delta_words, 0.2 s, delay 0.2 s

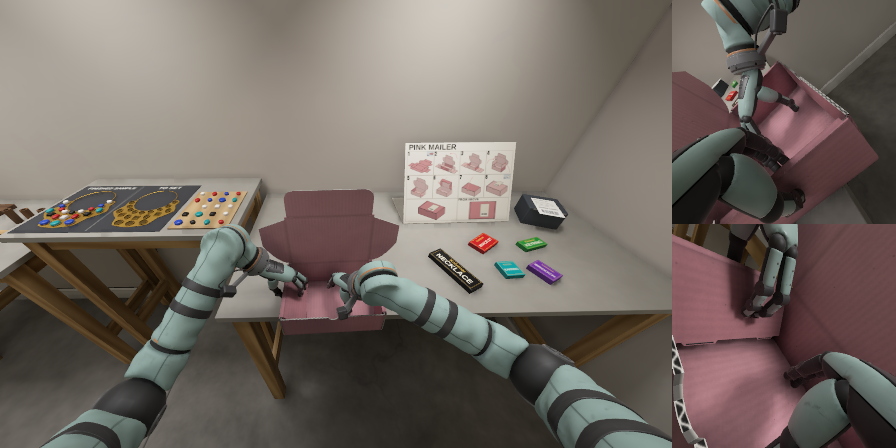R 10 530 345, -10 99 -1, -48 -4 88, 81, tips 13 -7 103, 18 89 104, 3 90 106. L -122 493 335, 0 100 0, -98 0 -18, 31, tips 13 -29 103, 17 -71 106, 4 -73 105. Base. Camera 544, 0 62 78, 100 0 0

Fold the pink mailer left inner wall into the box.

R right 1 down 9 tipnear 1 close 1t500501501i500499500m500496502 L right 1 down 1 away 1 tipaway 0 close 20t501484495i500509499m500506499
